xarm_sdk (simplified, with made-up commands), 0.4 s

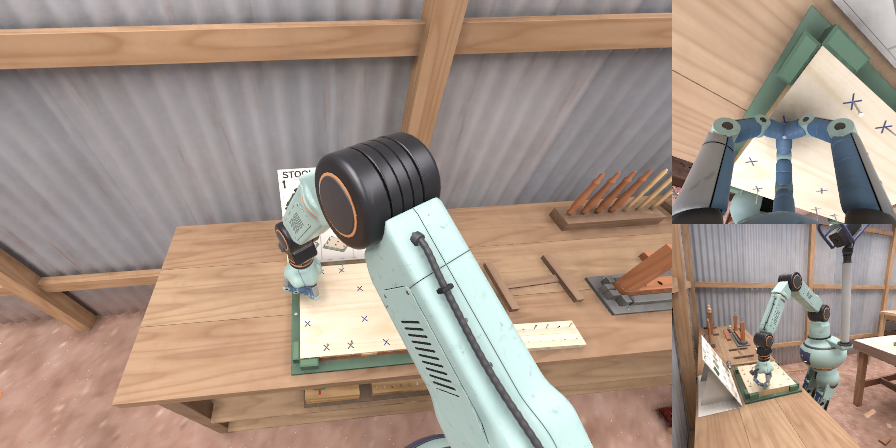R 459 251 833, -1 0 -100, 9 -100 0, 0, tips 0 -6 132, 5 4 132, -6 3 132. Base. Head -5 48. Camera 48 203 1564, 67 -6 -74, -9 -100 0
arm.set_servo_cartesian([458.7, 251.1, 832.9, 179.9, 0.5, 5.1])
arm.set_gripper_position(0)
arm.move_thumb(0.0, -5.8, 131.7)
arm.move_index(5.2, 4.0, 131.7)
arm.move_middle(-5.8, 3.3, 132.2)
base.move(0.0, 0.0, 0.0)
head.move(-4.9, 48.0)

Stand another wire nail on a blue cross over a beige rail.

arm.set_servo_cartesian([458.8, 250.8, 821.4, 179.9, 0.4, 5.1])
arm.set_gripper_position(111)
arm.move_thumb(0.0, 12.0, 116.2)
arm.move_index(-17.6, -10.4, 107.0)
arm.move_middle(17.7, -9.7, 106.5)
base.move(0.0, -0.1, 0.0)
